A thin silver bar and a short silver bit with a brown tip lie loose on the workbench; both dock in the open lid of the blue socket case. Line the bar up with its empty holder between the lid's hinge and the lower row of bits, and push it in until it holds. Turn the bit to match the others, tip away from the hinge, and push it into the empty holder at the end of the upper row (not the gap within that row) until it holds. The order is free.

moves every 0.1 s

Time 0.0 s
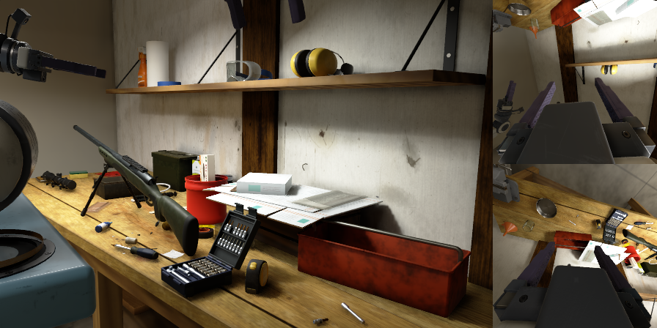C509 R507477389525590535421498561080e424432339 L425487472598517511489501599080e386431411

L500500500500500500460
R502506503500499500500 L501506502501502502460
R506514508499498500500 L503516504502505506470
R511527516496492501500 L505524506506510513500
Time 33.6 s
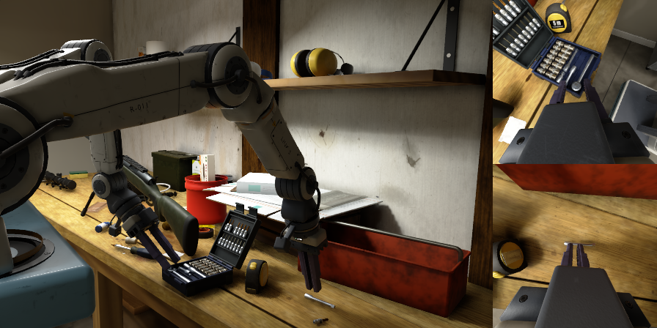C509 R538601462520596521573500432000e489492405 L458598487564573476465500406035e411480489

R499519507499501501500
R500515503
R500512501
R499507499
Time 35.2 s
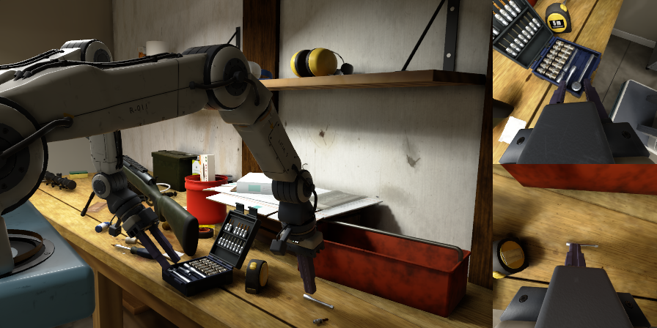C509 R536602462520596521573500431000e488493406 L458598487564573476465500406035e411480489

R500500501
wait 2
R501495498500500500540
R502489495501500499540
R504486491501500499540
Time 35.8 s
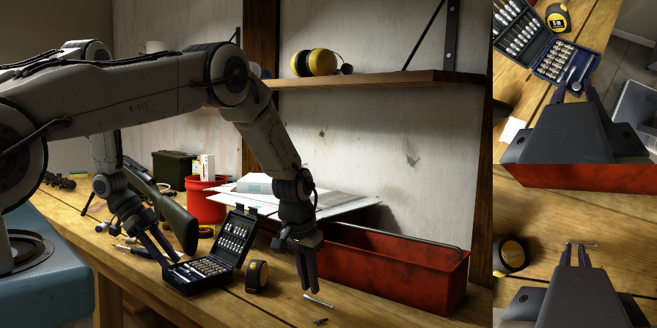C509 R536601461520596522573500431028e488491405 L458598487564573476465500406035e411480489

R505487488501500499540
R505493489501500499540
R504499492500500500500
hold
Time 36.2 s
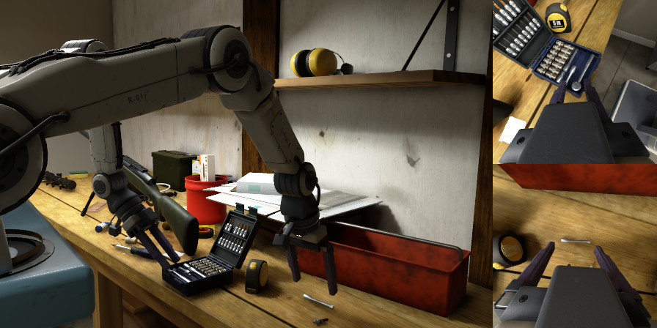C509 R537597458521595523573500431080e489487403 L458598487564573476465500406035e411480489

hold
R501501500
hold
hold
R502508502
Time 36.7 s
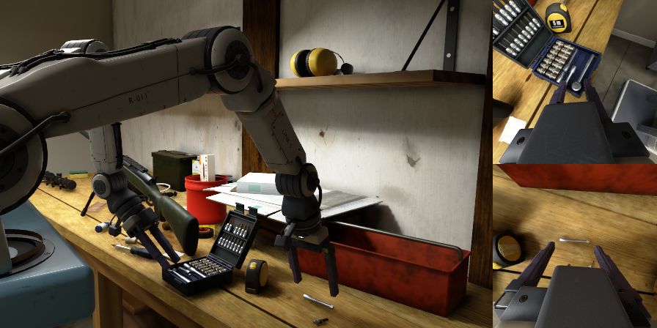C509 R538598457521595522573500431080e489487403 L458598487564573476465500406035e411480489

R503514503500501500500
R504520504
R505520505
R504519505
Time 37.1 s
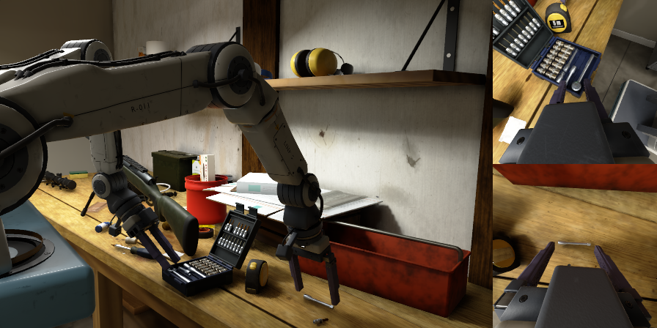C509 R539603458521595522572500431080e490492404 L458598487564573476465500406035e411480489

R504516504
R503512503
R502508502
hold
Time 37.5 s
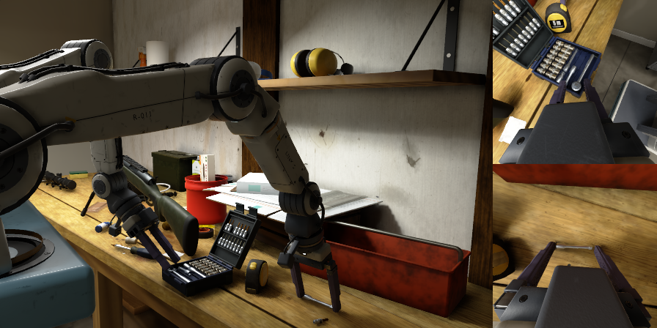C509 R540607459521595522572500431080e491497405 L458598487564573476465500406035e411480489

hold
hold
R500501501500500500460
R500501501500500500460
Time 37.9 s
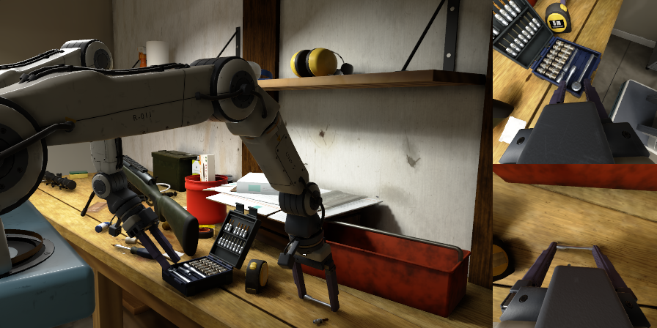C509 R540607459521595522572500431071e491497405 L458598487564573476465500406035e411480489

R500501501500500500460
R500501500500500500490
R500501500500500500490
R500501500500500500490
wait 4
R495490497
R488478494501501500500
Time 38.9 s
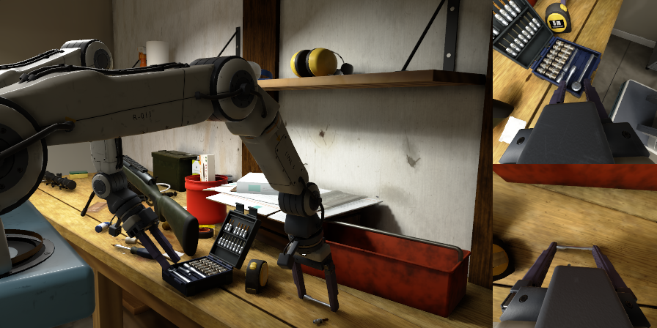C509 R540607459521595522572500431071e491496405 L458598487564573476465500406035e411480489

R477462493504503501500
R466453493508505502500
R456450497512506501500
R450453501514507498500
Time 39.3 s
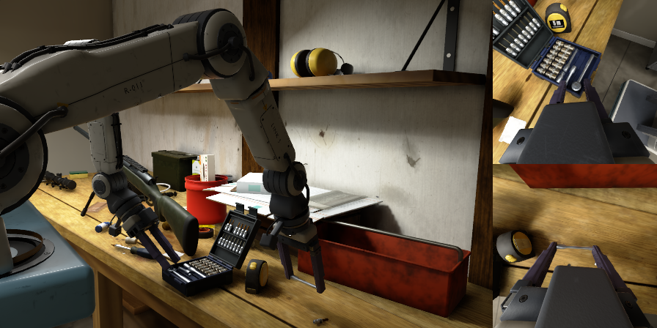C509 R530593457522593529569506428071e485479402 L458598487564573476465500406035e411480489

R448462507514506495500
R450470511512505493500
R450477517510504490500
R448482524508504487500
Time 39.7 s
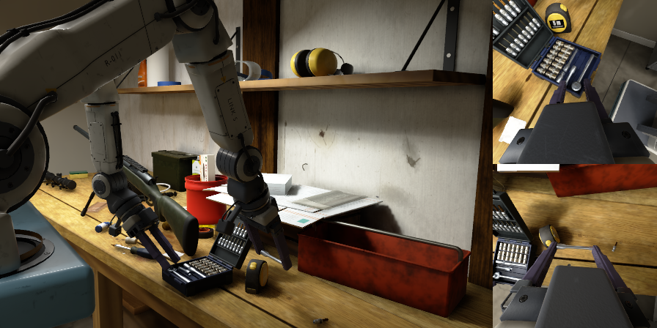C509 R514582460530586541565513425071e473465401 L458598487564573476465500406035e411480489

R445488530506503483500
R445495535505503480500
R447503540505503478500
R452510545505504478500
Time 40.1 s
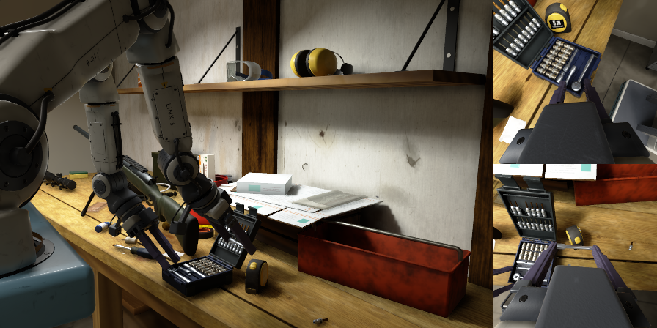C509 R498579469545577545565506424071e456466410 L458598487564573476465500406035e411480489

R459517547506505480500
R470522547510507483500
R481525543511506487500
R492527539
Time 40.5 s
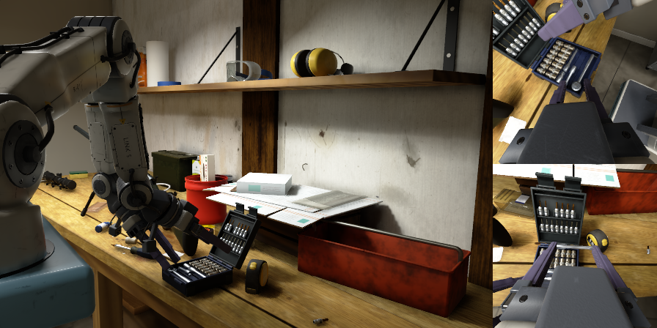C509 R485585485565560547560499420071e442483421 L458598487564573476465500406035e411480489

R500525533505502497500
R505521525
R506514517
R504508509
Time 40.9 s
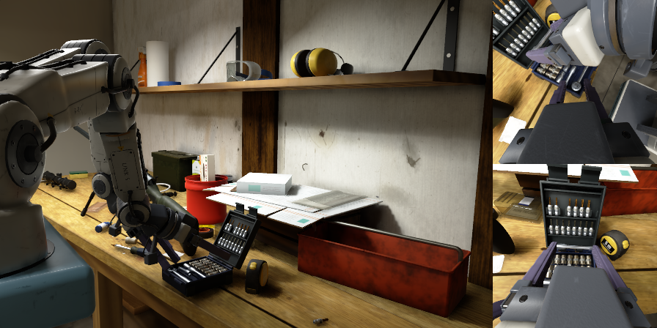C509 R485592494567556548558500418071e441495425 L458598487564573476465500406035e411480489

hold
R501502502
hold
hold
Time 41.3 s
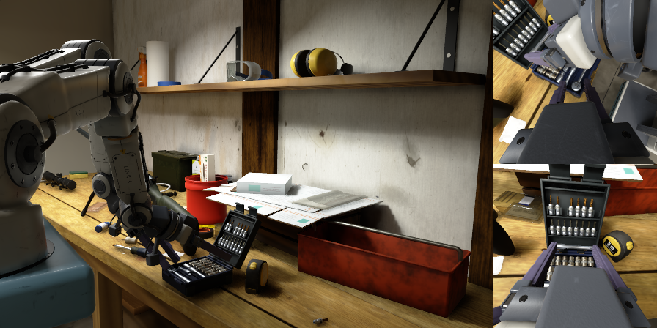C509 R486593496567556548558501419071e441496425 L458598487564573476465500406035e411480489

hold
R504503503
R508505506500499500500
R510507507
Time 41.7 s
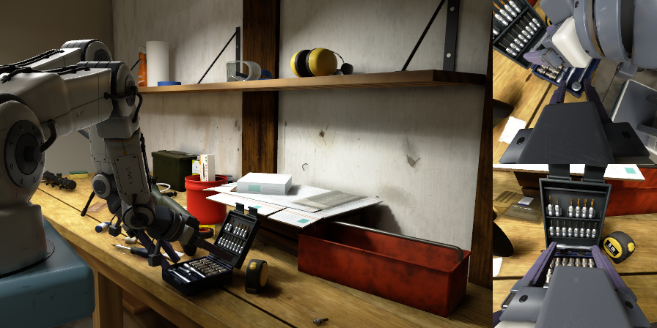C509 R487594497567556549558501419071e442497425 L458598487564573476465500406035e411480489

R509507507
R507507506
R506506505
R506505505
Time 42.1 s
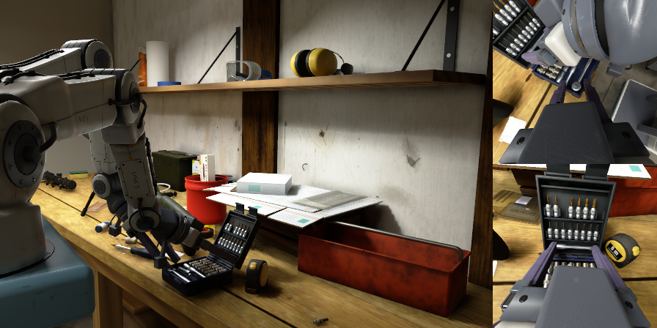C509 R489596498567556549559501419071e443500426 L458598487564573476465500406035e411480489

R506505505
R506505504
R506505504
hold
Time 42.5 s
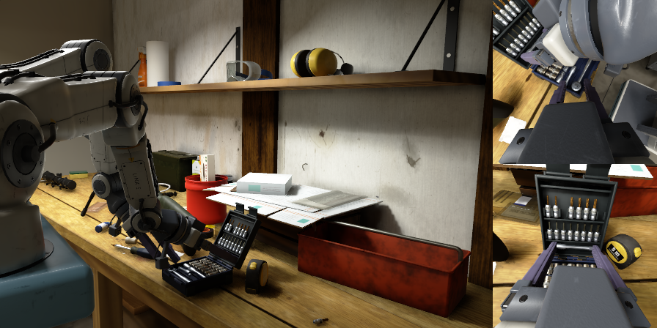C509 R490596499567556549559501419071e444501426 L458598487564573476465500406035e411480489

R507506505
hold
hold
hold
R504504501500500500510
